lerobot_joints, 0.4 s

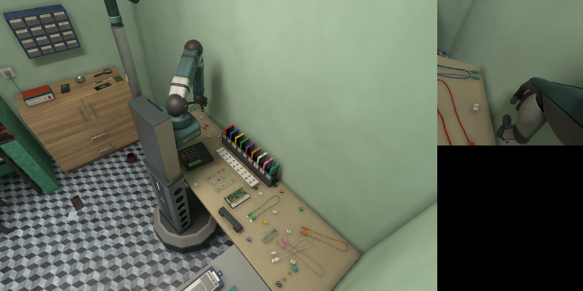R joints -32 54 124 -44 -3, 463 267 153, 14 4 -99, 81 56 14, 16, tips 17 25 106, 17 69 107, 6 43 74. Torso joints 806. Base. Camera -452 -838 1249, 48 49 -73, 73 -69 1
{"j1.pos": -31.9, "j2.pos": 54.2, "j3.pos": 124.4, "j4.pos": -43.5, "j5.pos": -3.4, "grip.pos": 16, "thumb_x.pos": 16.6, "thumb_y.pos": 25.3, "thumb_z.pos": 106.2, "index_x.pos": 17.3, "index_y.pos": 68.7, "index_z.pos": 107.3, "middle_x.pos": 6.0, "middle_y.pos": 43.4, "middle_z.pos": 74.4, "t1.pos": 806.2, "forward.pos": 0.0, "left.pos": 0.0, "turn_left.pos": 0.0}

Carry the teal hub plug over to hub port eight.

{"j1.pos": -38.7, "j2.pos": 64.3, "j3.pos": 106.0, "j4.pos": -35.1, "j5.pos": -17.5, "grip.pos": 16, "thumb_x.pos": 16.7, "thumb_y.pos": 25.2, "thumb_z.pos": 106.2, "index_x.pos": 17.1, "index_y.pos": 67.9, "index_z.pos": 107.6, "middle_x.pos": 6.7, "middle_y.pos": 43.5, "middle_z.pos": 74.1, "t1.pos": 806.2, "forward.pos": 0.0, "left.pos": 0.0, "turn_left.pos": 0.0}
